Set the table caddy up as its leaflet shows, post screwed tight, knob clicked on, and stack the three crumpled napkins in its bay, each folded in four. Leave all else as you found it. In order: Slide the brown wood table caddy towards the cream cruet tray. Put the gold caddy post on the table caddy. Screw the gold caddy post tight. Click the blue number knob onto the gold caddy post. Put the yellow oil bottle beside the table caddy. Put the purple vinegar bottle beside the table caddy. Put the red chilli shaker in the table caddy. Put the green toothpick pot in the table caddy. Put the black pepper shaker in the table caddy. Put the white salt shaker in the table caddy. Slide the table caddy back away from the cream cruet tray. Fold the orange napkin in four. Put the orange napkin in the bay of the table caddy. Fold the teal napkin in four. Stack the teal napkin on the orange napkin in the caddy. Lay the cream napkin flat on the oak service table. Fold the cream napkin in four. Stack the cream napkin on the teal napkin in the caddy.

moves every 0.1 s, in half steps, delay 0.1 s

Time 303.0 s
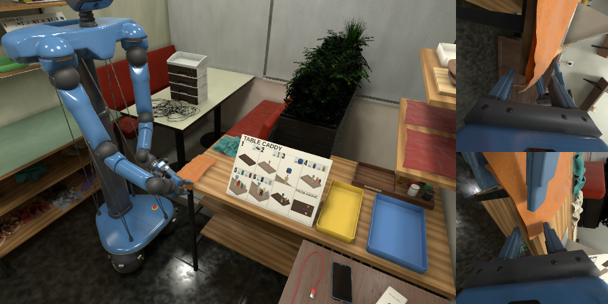C534 R459731506553557562537418543046e362683513 L441731513579542456537409480070e381693616

L488478498
L492474499
L496480501
hold
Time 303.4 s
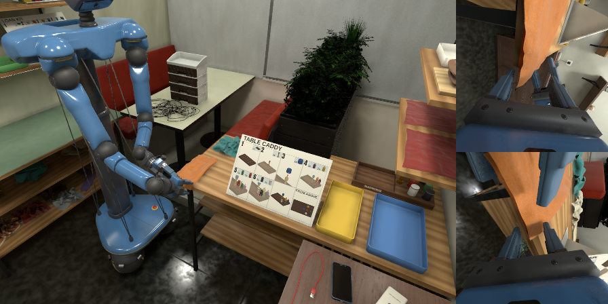C534 R459731506553557562537418543046e362683513 L439726513579542456537409480070e381693617

L500498500
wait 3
L495496503
R500498500500500500492 L492494506500500500486
R501496503 L491498508
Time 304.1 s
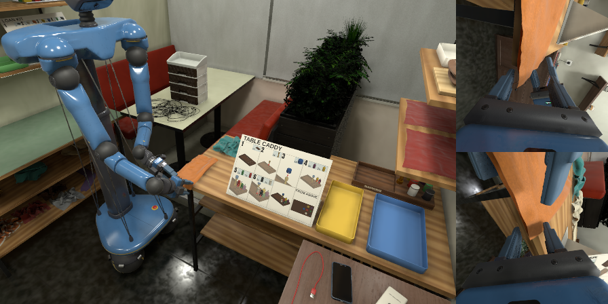C534 R459731506553557562537418543046e362683513 L438726513579542456537409480070e381693617

R501496503500500500484 L494506506500500500472
R501496503 L494510506
R501496503500500500486 L494510506500500500471
R501496503 L496508505
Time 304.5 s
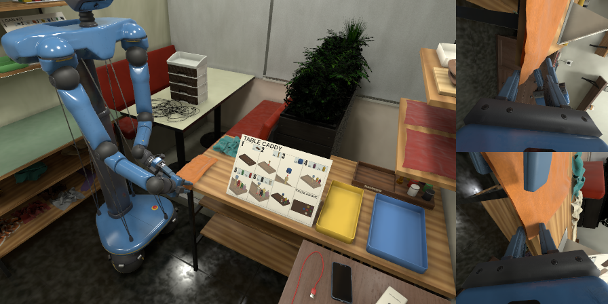C534 R459730506553557562538418543030e362683513 L437726514579542456537409480043e380693619

R501496504500500500490 L496508505500500500485
L496510505
R499496502500500500494 L496510505500500500486
R501496503500500500494 L497508503
